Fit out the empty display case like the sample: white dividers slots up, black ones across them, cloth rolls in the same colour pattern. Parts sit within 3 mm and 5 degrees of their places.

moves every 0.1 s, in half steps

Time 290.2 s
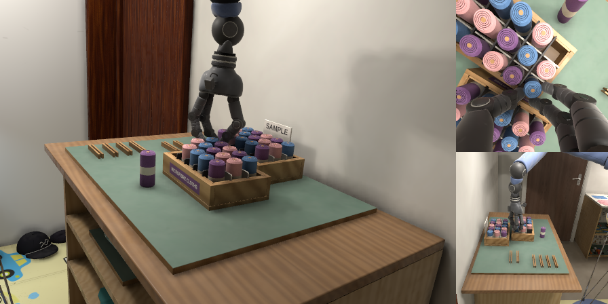C516 R497563490495600498410497543018t500475676i515527678m485504677e491429395

Rt500495500i500504500m500505500
Rt500486501i500510500m500523501
Rt500484501i500507500m500524501
Rt500486501i500502500m500521501
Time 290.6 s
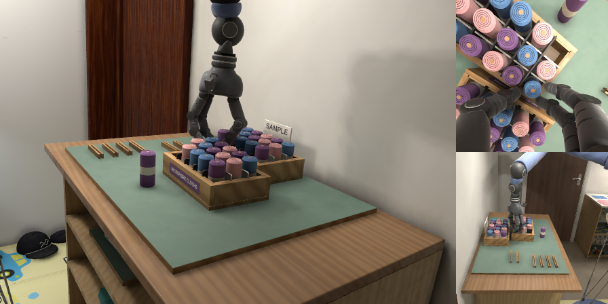C516 R497564490495600498410497543042t500464676i515534678m485522677e491430395

Rt500499501
Rt500506500
Rt500507500
hold
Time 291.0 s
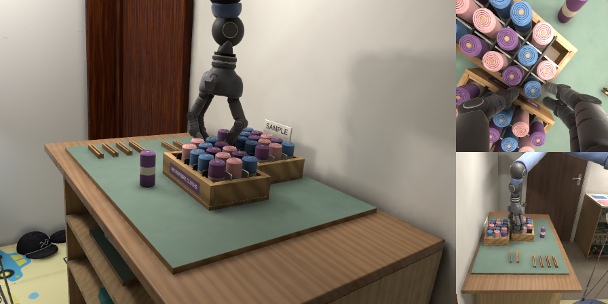C516 R497564490495600498410497543046t500464677i515533678m485532678e491430395

Rt500502500
hold
hold
R498482501
R494460499
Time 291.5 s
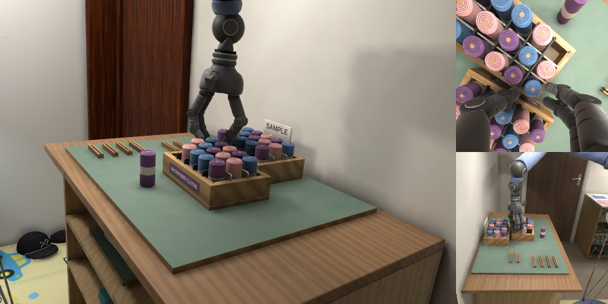C516 R497561490495600498410497543044t500466677i515533678m485532678e491429394

R482446488e491460477
R464444474500498500500e489454464
R446466455500498497500e491470450
R430494439500498497500e494488440
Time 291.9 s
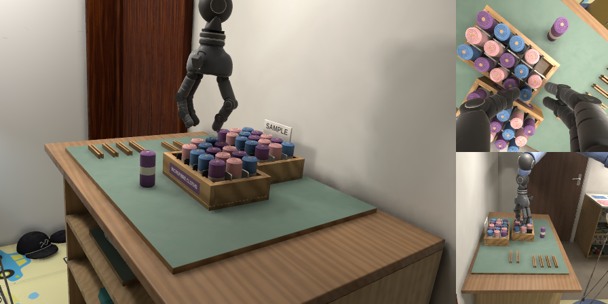C516 R488552482497600499409498542044t500466677i515533678m485532678e489421386

R424506434500496497500e494496440
R422508435e494496443
R420508436500498500500e493496441
R424508438500498500500
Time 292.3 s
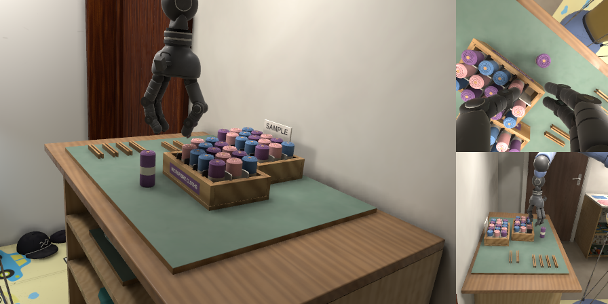C516 R471553468499600500408499540044t500466677i515533678m485532678e487420373

R436512448499498498500
R448520458
R469526478
R487526492
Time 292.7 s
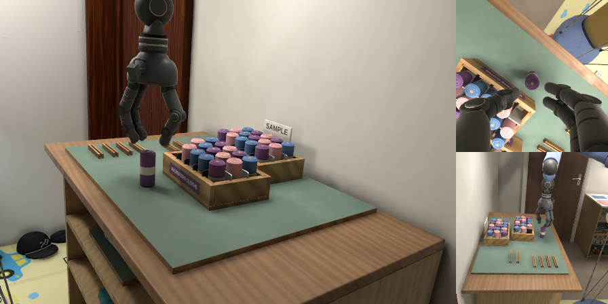C516 R462557460500600500408500540044t500466677i515533678m485532678e487423368

R497516500
hold
hold
hold
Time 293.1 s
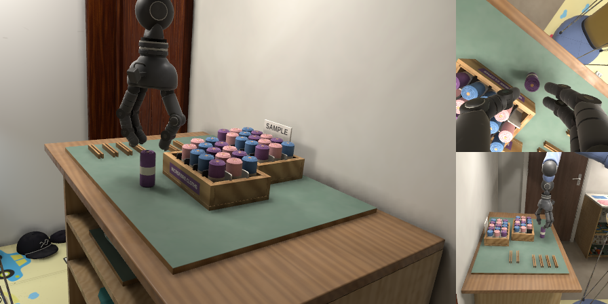C516 R462558460500600499408500540044t500466677i515533678m485532678e488424368

hold
R498502501
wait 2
R498518501t500504500i500496500m500496500e501502494
R497534500502500499500t500505500i500495500
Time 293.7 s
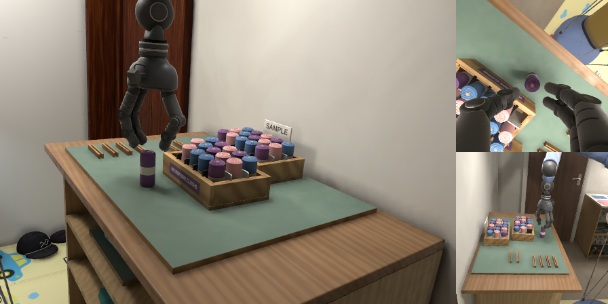C516 R462560460500600499408500540043t500467677i515532678m485532678e488425368

R497534500t500505500i500495500m500496500
R498526501t500505500i500495500m500496500
R497516502t500505500i500495500m500496500
R497506502t500505500i500495500m500496500
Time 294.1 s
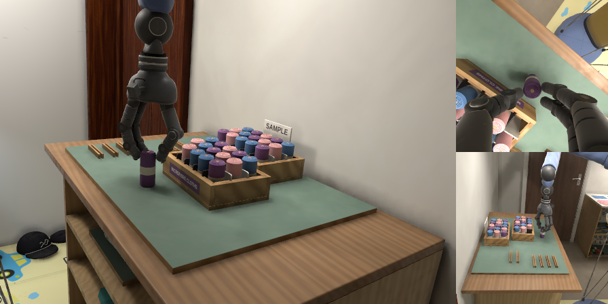C516 R462566460500600500408500540031t500473677i515526678m485527678e489429369

Rt500505500i500495500m500496500
Rt500499500i500500499m500496501
R498502501i500500499m500496500
Rm500495500
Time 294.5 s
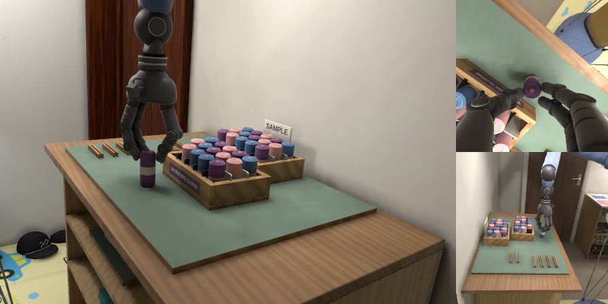C516 R462566460500600500408500540028t500473677i515526678m485522678e489430369

Rm500494500
Rt500501500
Rm500495500
Rm500494500
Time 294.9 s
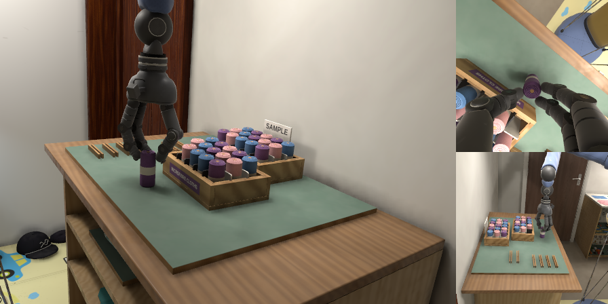C516 R462566460500600500408500540025t500473677i515526678m485516678e489430369

hold
Rm500495500
Rm500494500
Rt500502499m500499499
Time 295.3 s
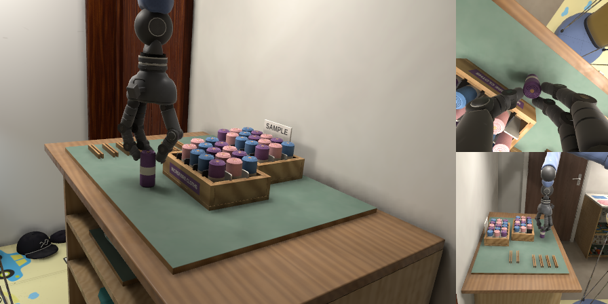C516 R462566460500600500408500540022t500473677i515526678m485510678e489430369

Rt500506498i500497499m500498498
hold
Rt500504499i500496499
R498498501500498500500m500499500
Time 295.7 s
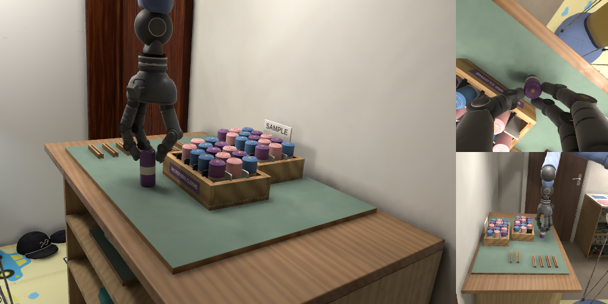C516 R462566460500600500408500540019t500476676i515526678m485509677e489430369

R498482501500496500500t500504499i500494499m500498500
R498462501500490500500t500505498m500498499
R499444506498460501500i500494498m500497499e487448489
R503434510498430501500t500506498i500493498e483436497
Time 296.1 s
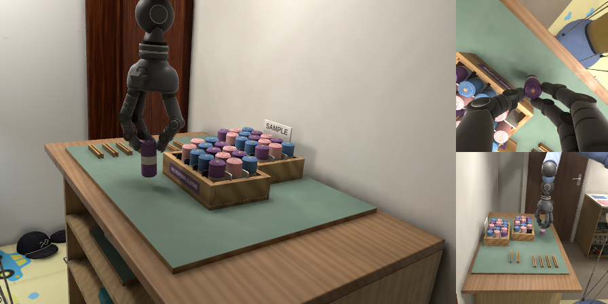C516 R462558460500600500403500525018t500476676i515526678m485508677e487423367

R510436517498418501500i500492498e482436503
R513448522498414501500t500507498m500498499e483444510
R518454529498412501500t500508498i500491497m500497499e484446519
R522460534497412500500
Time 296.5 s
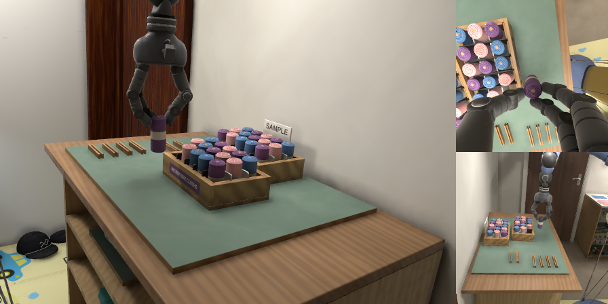C516 R466545465500600499408499460017t500477676i515526678m485506676e484411371

R529464541499412498500i500490497
R534470547499416498500e490464534
R535480549499438498500e492472537
R530492545500462500500e497486534
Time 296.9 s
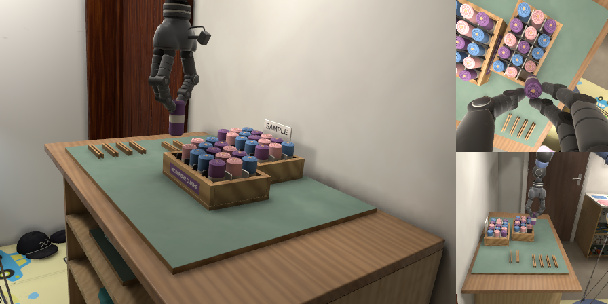C516 R473539474501600498446499416016t500477676i515526678m485505676e482403380

R517510527500482500500
R503520508
R497516500
hold
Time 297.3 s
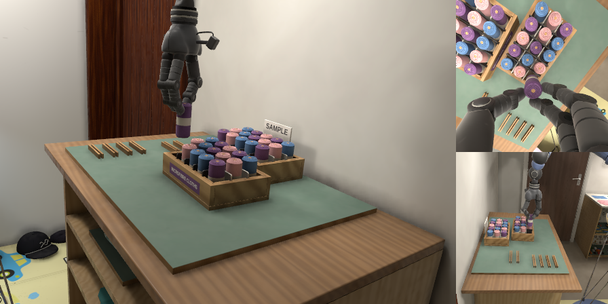C516 R476541477501600498453499412016t500477676i515526678m485505676e483405383

hold
hold
hold
hold
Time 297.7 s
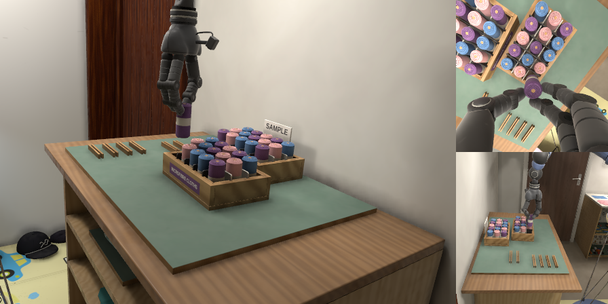C516 R476541478501600498453499412016t500477676i515526678m485505676e483405383

hold
R495512506499500498500i500489497m500499500
R494524512496500498500
R497532510
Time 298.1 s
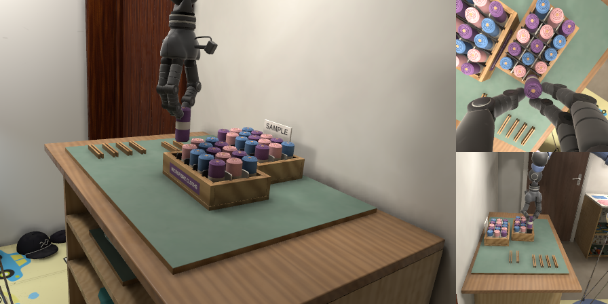C516 R475545479502600497453498412016t500477676i515526678m485505676e484406387

R498538504
R497544500
R497548500
R498548501e509526509
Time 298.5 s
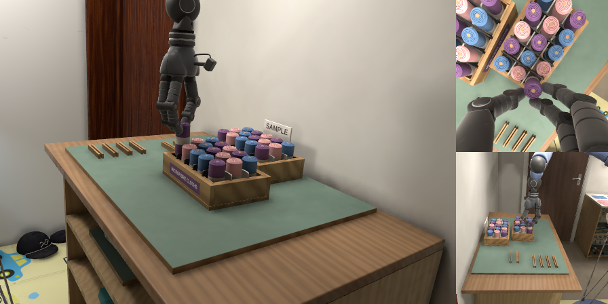C516 R475555479502600496453498412016t500477676i515526678m485505676e486413389

R497546502e507522510
R497534502
R496526501
R497520500
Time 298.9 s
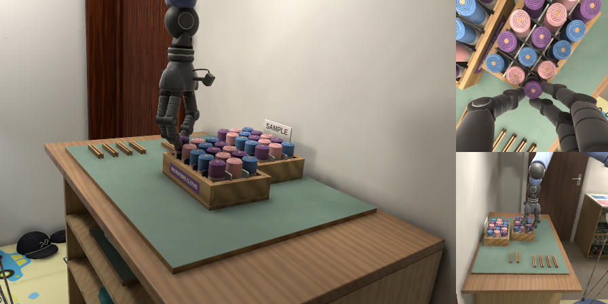C516 R475562479502600496453498412016t500477676i515526678m485505676e488418391

R498514501
R498510501
R498508501
R498506501
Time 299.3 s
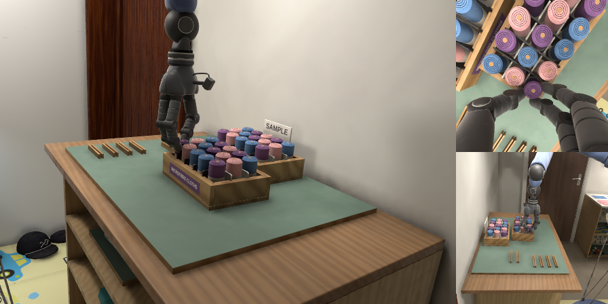C516 R475564479502600497453498412016t500477676i515526678m485505676e488420392

hold
Ri500488496
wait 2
Rt500504499i500494498
Rt500501500i500500501m500500501
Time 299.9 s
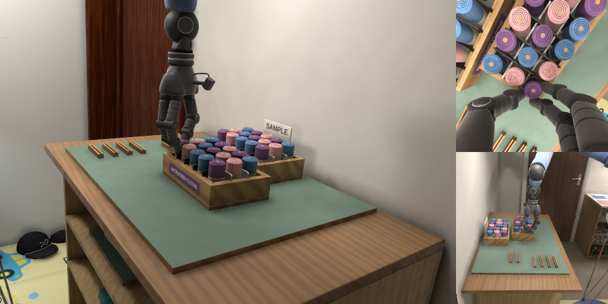C516 R475564479503600497453499412016t500477676i515526678m485505676e488420392

Rt500498500i500501500m500502500
Rt500497500i500502500m500503500
Rt500495500i500503499m500504499
Rt500490501i500508500m500514501
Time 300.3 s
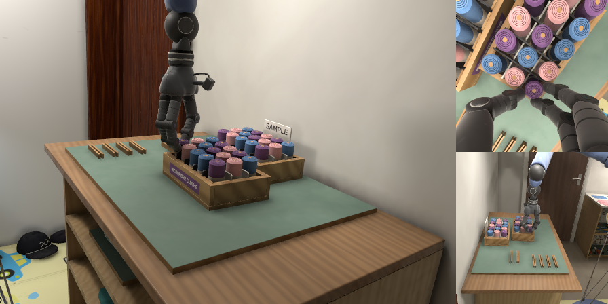C516 R475564479503600497453498412021t500476675i515530678m485509676e488420392

Rt500485501i500510500m500524501
R497502502t500485501i500506500
Rt500496501i500499500m500514501
Rt500503500i500496500
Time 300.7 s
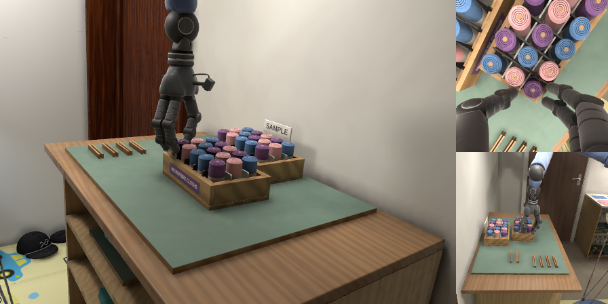C516 R475564479502600497453498412048t500462677i515536678m485531678e488420392

hold
hold
Rt500501500
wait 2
R498480501
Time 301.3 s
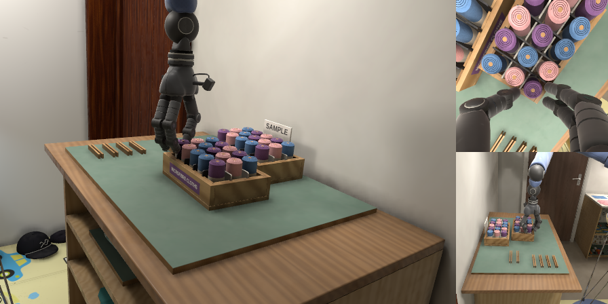C516 R475564479502600496453498412044t500466676i515533678m485532678e488420392

R497460500500510500500
R499454496497544502500
R503458490495578506500e495488476
R508470487495592506500e501502463
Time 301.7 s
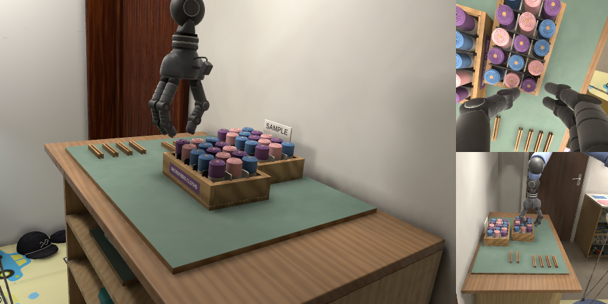C516 R476554477497600495421495439044t500466676i515533678m485532678e487416388

R509478481496596508500e502516452
R508486480499596508500e503524439
R508488477499596508500e502530430
R509492474501596509500e498534418
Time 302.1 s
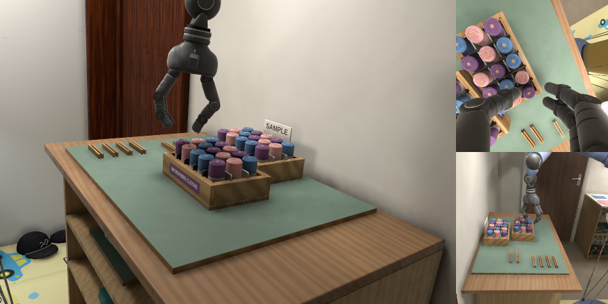C516 R478550472488599499401488508044t500466676i515533678m485532678e488421375

R509496474503594508500e494534409
R509496471505594507500e489536405
R511496470505592507500e485538403
R513500464505584504500e480534399
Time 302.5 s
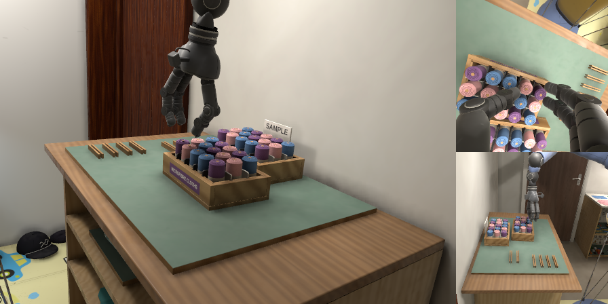C516 R481549465487598512431482570044t500466676i515533678m485532678e486430354

R514506461507570503500e476530407
R508518473504540502500
R502524486500512500500
R500518500
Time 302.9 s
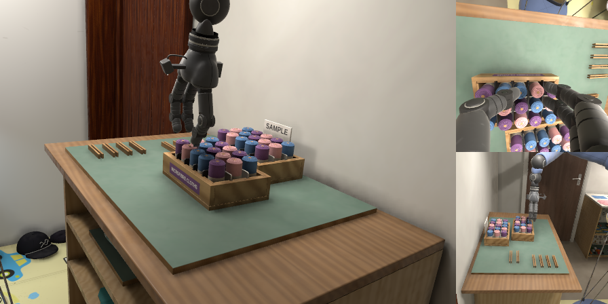C516 R483553460490598517451480585044t500466676i515533678m485532678e483435342

R500506503500500500500
R496500501
hold
hold
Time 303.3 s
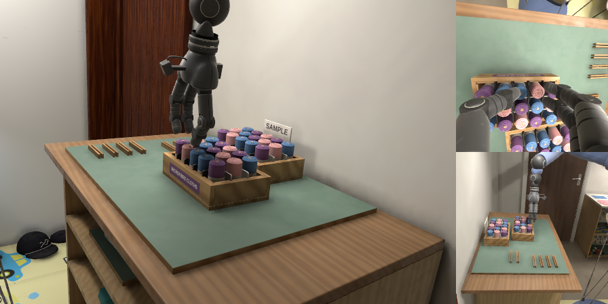C516 R483553460490598518452479585044t500466676i515533678m485532678e483436342

R498502501
hold
hold
R499508498
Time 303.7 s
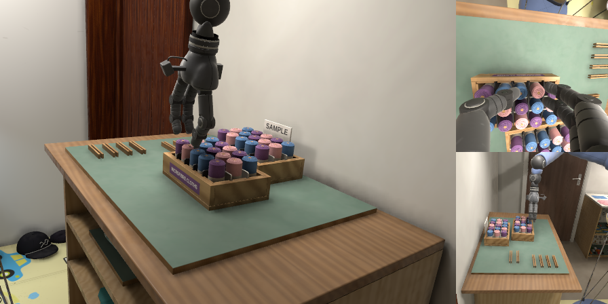C516 R483553460489598518451479585044t500466676i515533678m485532678e483436342

R498514494
R499516496
R497512500
R497508502
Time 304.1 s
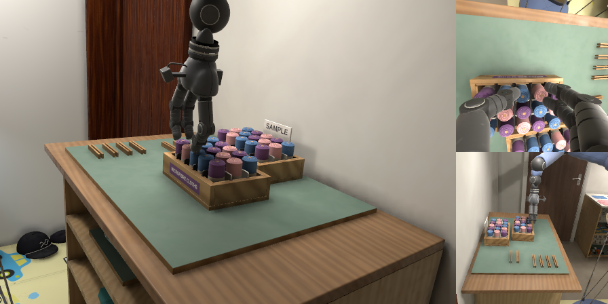C516 R483556459489598518451479585044t500466676i515533678m485532678e483438341

R498504504
R500504503
hold
R498502501
R498502504
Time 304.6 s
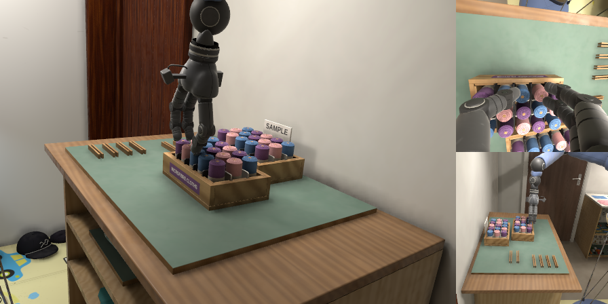C516 R484557459489598518451479585044t500466676i515533678m485532678e483438342

hold
hold
hold
R498502504
hold
